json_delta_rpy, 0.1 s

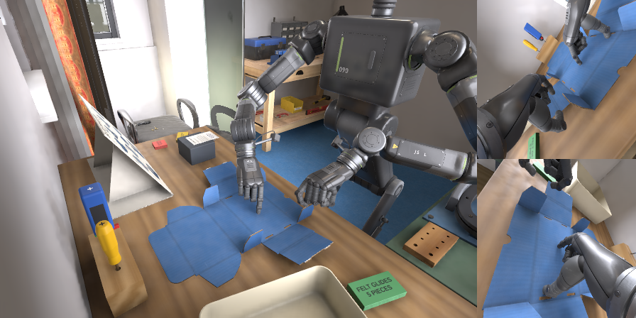R 479 6 15, 2 1 -100, 40 92 2, 64, tips 13 -9 122, 15 98 125, 6 44 74, -10 40 66, -21 39 60. L 411 180 70, 27 13 -95, -91 38 -20, 24, tips 16 -20 107, 17 -74 108, 6 -43 74, -10 -41 66, -21 -39 60. Base. Camera 897 515 553, -50 -70 -51, -82 58 0

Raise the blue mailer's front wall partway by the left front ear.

{"right": {"grip": 0.66, "index": {"index_x": -0.1, "index_y": -1.0, "index_z": 0.5}}, "left": {"position": {"x": -0.6, "y": -1.6, "z": 1.1}, "rotation": {"roll": 0.9, "pitch": 0.0, "yaw": -3.6}, "grip": 0.19, "thumb": {"thumb_x": -0.4, "thumb_y": -1.5, "thumb_z": 0.0}, "index": {"index_x": 0.0, "index_y": 1.6, "index_z": 0.0}}}
